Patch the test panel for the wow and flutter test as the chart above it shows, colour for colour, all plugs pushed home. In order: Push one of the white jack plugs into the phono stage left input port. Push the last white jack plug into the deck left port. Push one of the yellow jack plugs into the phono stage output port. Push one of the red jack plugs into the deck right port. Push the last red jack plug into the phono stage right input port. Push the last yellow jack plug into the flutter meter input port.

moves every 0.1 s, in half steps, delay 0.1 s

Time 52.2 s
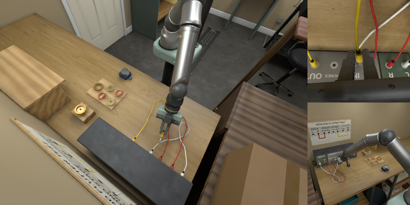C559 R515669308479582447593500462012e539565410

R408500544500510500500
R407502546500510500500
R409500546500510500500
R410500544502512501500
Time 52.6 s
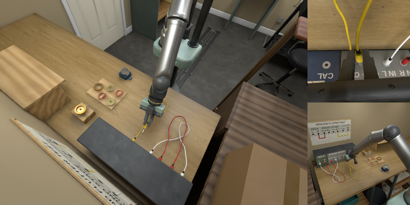C559 R494669319474582449589500455012e530561414

R408502544502512501500
R410510544500510500500
R412516543499510502500
R422524529499508502500
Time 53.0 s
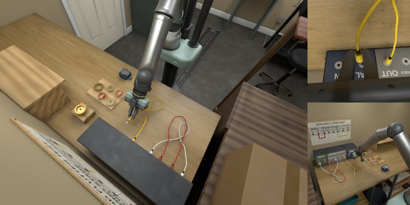C559 R474670329470582451585500447012e520560417

R436530514500506500500
R457522499
R478512488500502500500
R492506490
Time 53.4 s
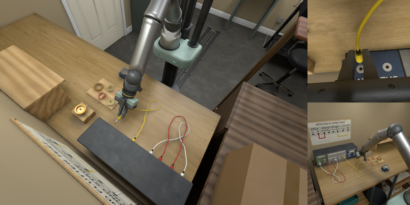C559 R464675329468582452583500445012e513565415

hold
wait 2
R500500500
R497500497
R492500490
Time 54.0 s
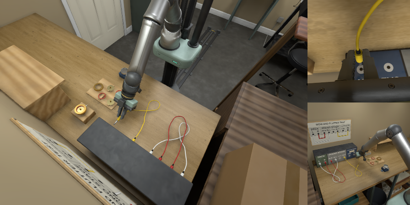C559 R464675329468582452583500445012e513565415

R490500483
R489498480
R489498480
R489500480
